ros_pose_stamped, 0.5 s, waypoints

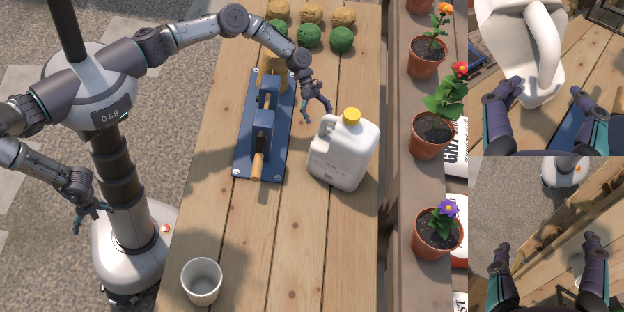R 283 -184 215, 0 0 -100, 0 100 0, 83, tips 0 -50 96, 8 49 97, -8 49 97. L 381 496 178, 80 -22 -55, -24 -97 4, 58, tips 0 35 96, 8 -34 97, -8 -34 97. Camera 961 -319 1385, -43 37 -83, 64 77 1
right_pose: {position: {x: 0.2832, y: -0.1844, z: 0.2148}, orientation: {x: 0.000, y: 1.000, z: 0.000, w: 0.000}}
right_gripper: {position: 0.0832}
right_thumb: {thumb_x: 0.0000, thumb_y: -0.0498, thumb_z: 0.0961}
right_index: {index_x: 0.0076, index_y: 0.0490, index_z: 0.0969}
right_middle: {middle_x: -0.0076, middle_y: 0.0490, middle_z: 0.0969}
left_pose: {position: {x: 0.3815, y: 0.4957, z: 0.1777}, orientation: {x: 0.877, y: -0.095, z: 0.466, w: 0.075}}
left_gripper: {position: 0.0580}
left_thumb: {thumb_x: 0.0000, thumb_y: 0.0350, thumb_z: 0.0960}
left_index: {index_x: 0.0076, index_y: -0.0342, index_z: 0.0970}
left_middle: {middle_x: -0.0076, middle_y: -0.0343, middle_z: 0.0969}

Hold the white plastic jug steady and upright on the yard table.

right_pose: {position: {x: 0.2834, y: -0.1846, z: 0.2146}, orientation: {x: 0.000, y: 1.000, z: 0.000, w: 0.000}}
left_pose: {position: {x: 0.3790, y: 0.4954, z: 0.1694}, orientation: {x: 0.866, y: -0.111, z: 0.483, w: 0.064}}
left_thumb: {thumb_x: 0.0000, thumb_y: 0.0348, thumb_z: 0.0960}
left_index: {index_x: 0.0076, index_y: -0.0347, index_z: 0.0970}
left_middle: {middle_x: -0.0076, middle_y: -0.0348, middle_z: 0.0969}
